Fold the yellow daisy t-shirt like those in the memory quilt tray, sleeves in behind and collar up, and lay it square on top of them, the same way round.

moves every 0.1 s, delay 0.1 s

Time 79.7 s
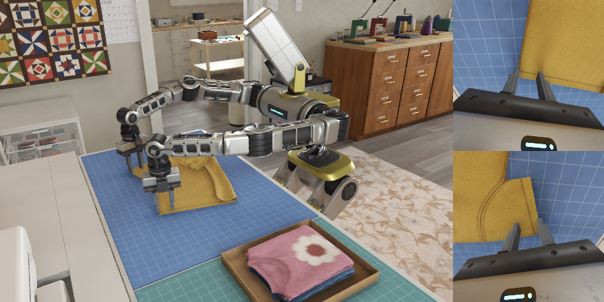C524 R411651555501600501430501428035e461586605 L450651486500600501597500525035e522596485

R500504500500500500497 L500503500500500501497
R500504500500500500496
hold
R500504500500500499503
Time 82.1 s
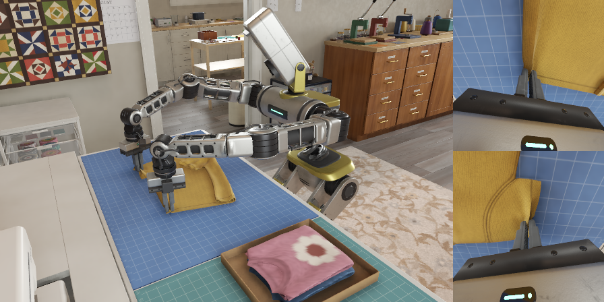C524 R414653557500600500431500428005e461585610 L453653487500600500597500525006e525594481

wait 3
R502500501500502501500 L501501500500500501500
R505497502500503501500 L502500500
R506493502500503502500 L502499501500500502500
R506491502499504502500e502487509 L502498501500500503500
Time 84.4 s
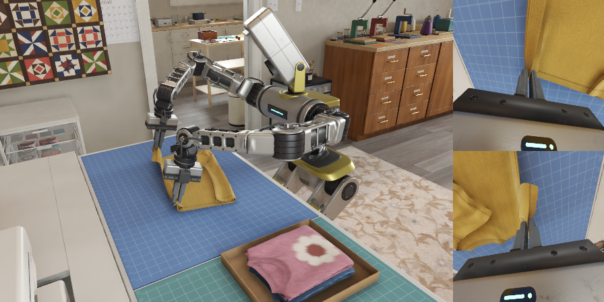C524 R433631563473596499411475461005e469565631 L459645488473596493593527523006e540588464

R514494504499508505500e503497505 L504498501498500505500
R514496504499508505500e501501505 L504498501499500505500
R514498504499508505500e501500503 L504499501499500506500e509496494
R514499503499508505500 L504499501498500506500
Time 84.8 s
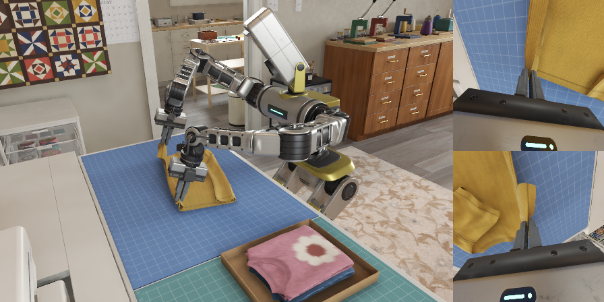C524 R440628564465594501410467473005e470563634 L461644489466594491591535523006e544588461

R514501503498508505500 L505500501498500505500
R514503504498508506500 L504501501499500505500
R514504504499508505500 L504501501499500505500
R514506504499508505500 L504501501499500505500
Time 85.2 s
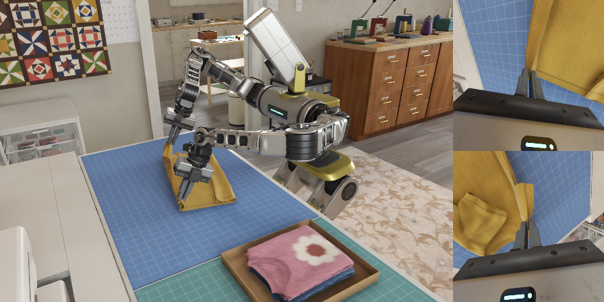C524 R446629566457590503410458485005e472561634 L463644489458590489587544522006e548587459

R513507504499508505500 L504502501498500505500
R513508504499508505500 L504503501498500505500
R513509503499507505500 L504503501499500505500
R512510503499507504500 L504503501499500505500
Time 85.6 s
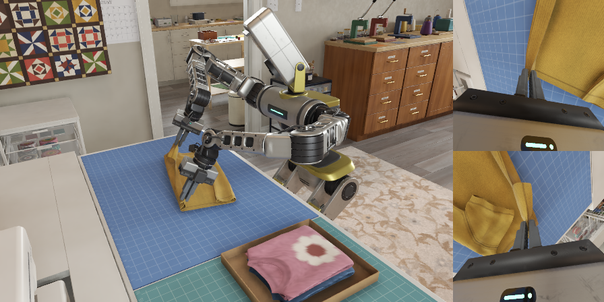C524 R452632567451587507413451497005e472559631 L465645490451586487583551521006e551588457

R512510504499507504500e501496487 L504503501499500505500
R512510504499507505500 L503503501499500504500
R512510503498507504500 L503503501498500504500
R511511503499506504500 L503503501498500504500
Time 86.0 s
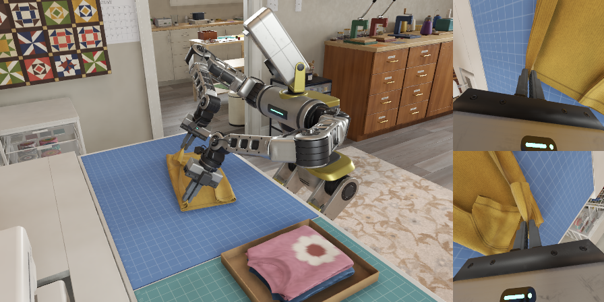C524 R458636569445583512417445507005e472558625 L466646490445582486579557520006e554589455

R510510503499506504500 L503503501499500504500
R509510502499505503500 L503503501500500504500
R508510502499505503500 L503503501499500503500
R508509502499505503500 L502503501499500503500
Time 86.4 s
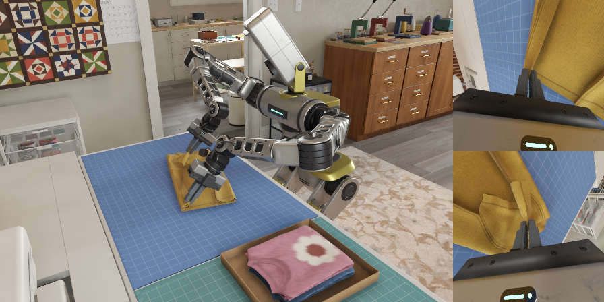C524 R462641570442580515421440515005e471559618 L468648490439578485576562519005e556591454

R508508502499504503500 L502502500499500503500
R507507502500503502500 L502502500499500502500
R505506502500503502500 L502502500500500502500
R504505501499503502500 L501502501500500502500
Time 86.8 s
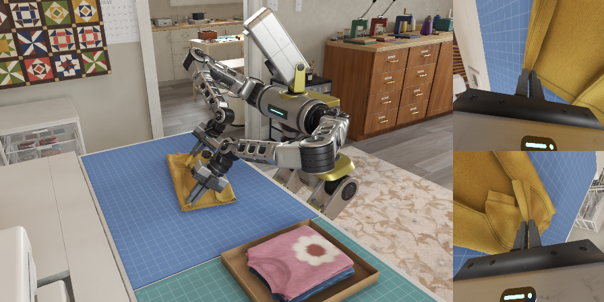C524 R466644570440578518425437521005e471560612 L469649491436575484573566518005e557592453

R503503500 L501501500
hold
hold
hold
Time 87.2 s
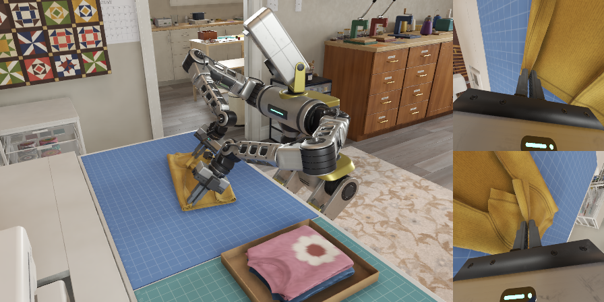C524 R467646571439577519427436523005e470561610 L469649491435574484572567518005e558593453

hold
R502500500
R503500501 L502500500
R505500501 L503500501
R506500501 L503500501
R505500500 L503500500
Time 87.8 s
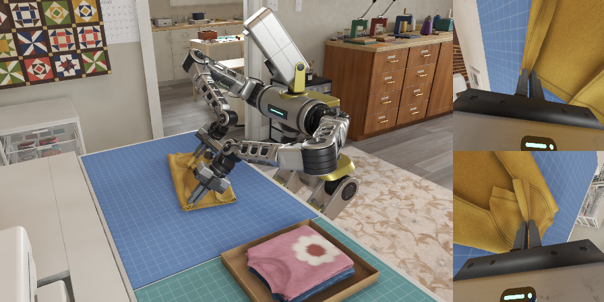C524 R468646571439577519427436523005e470561609 L470649491435574484572567518005e558593453

R504500500500500500508 L503499500500500500508
R503499500 L502499501
R502499500 L502499501
hold
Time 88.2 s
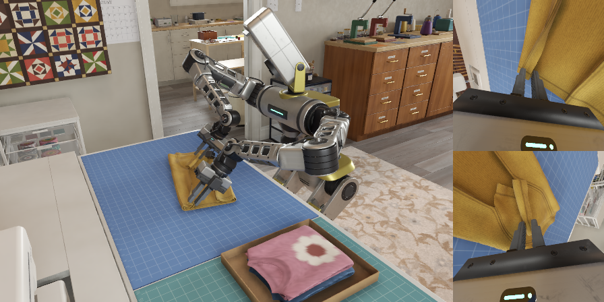C524 R470646571439577519427436523013e471560608 L471649491435574484572567519013e559593452

R501500500
R503500499 L502500501
R505500498 L505500501
R507500498 L506500501
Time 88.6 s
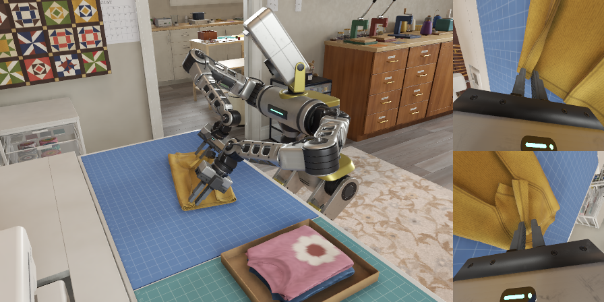C524 R471645571439577519427436523013e471560608 L472649491435574484572567518013e559593452

R507500498 L506500502
R506501498e504497492 L506501502
R507501498e504497492 L507501502
R507500498 L507500502
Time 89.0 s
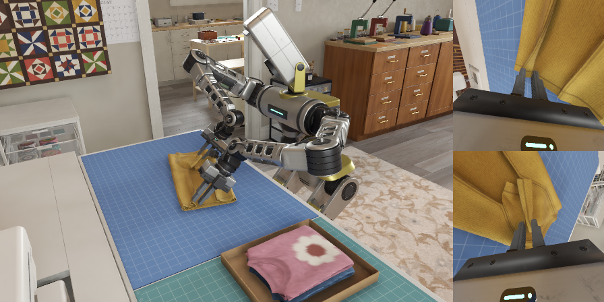C524 R474646570439577519427436523013e472560604 L474649492435574484572567518013e561593452

R506500499 L506500502
R506500498 L506500502
R507500498 L506501501e502497500
R507500498 L506500501
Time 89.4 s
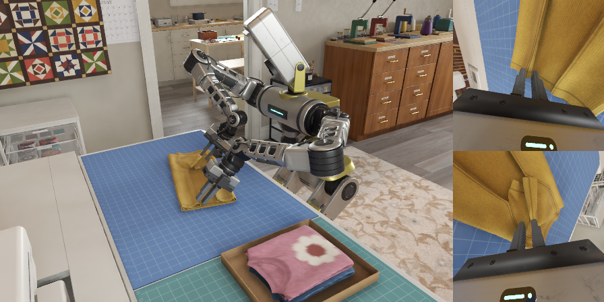C524 R477646569439577519427436523013e473560602 L477649493435574484572567518013e563593451

R506500498 L506500502
R506500498 L506500502
R507500498500500499503 L506500502500500500503
R506499499499498497500 L506499501501501498500
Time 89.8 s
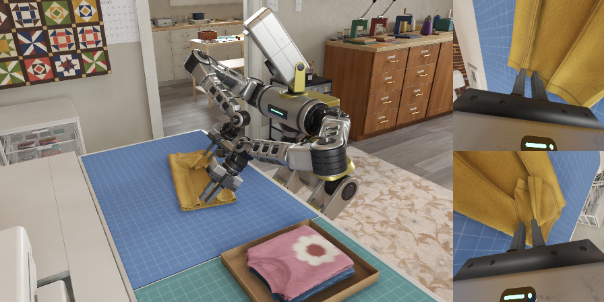C524 R480645568439577519427436523013e474559599 L480649493435574484572567518013e564593451

R505497498497496495503 L505498501503501495503
R504494497496494493500 L505494502505501494500
R504492495495493491505 L506492501506501493505
R504489492494492490500 L507491500507500492500
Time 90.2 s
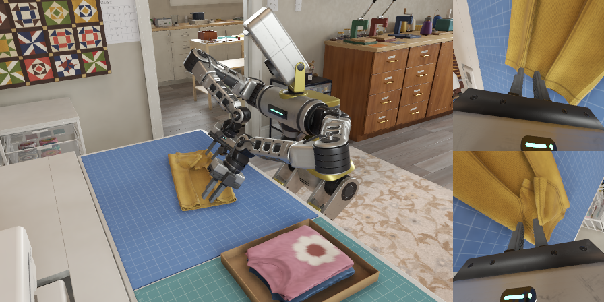C524 R482644567444582513421442521019e473559604 L483648494439578488576562520019e566591450

R502487490494492489504 L507488500507500492504
R501484488494492489500 L507485500507501491500
R500481485494491489504 L506483500507501491504
R498480483495492490500 L506481499507501492500
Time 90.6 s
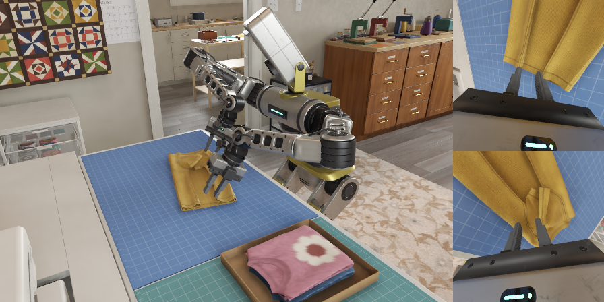C524 R483638563457590498411458516028e471559619 L486642494450587497583549525028e569587450

R497480483495493491503 L505481499506501493503
R497481484495494492500 L505483499505501494500
R496484486496495493500 L504486499504501495500
R498491492498497496500 L502491499503500497500
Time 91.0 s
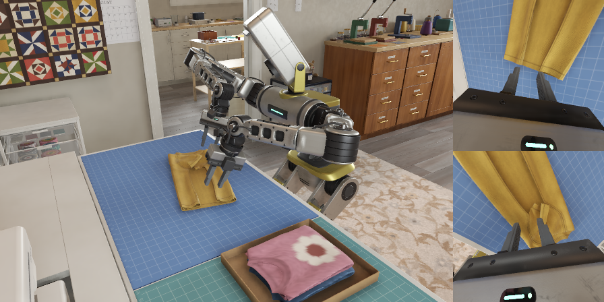C524 R482629555471595486404472508035e470561627 L488634493460592505589537528035e570584450

hold
R500500500
hold
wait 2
R494500496500497501500e501498499 L502500501500498500500e501496501
